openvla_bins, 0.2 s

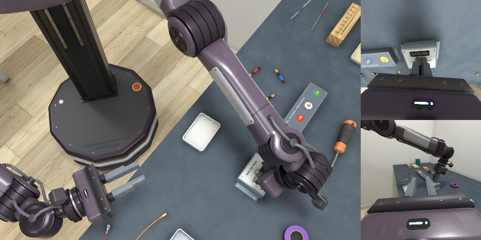R -93 114 684, 89 -42 19, 46 76 -46, 24. L 213 141 830, -19 18 96, -75 60 -26, 7. Camera 869, 0 -40 -92

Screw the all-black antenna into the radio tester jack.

128 128 128 128 128 128 56 127 129 128 128 144 161 0
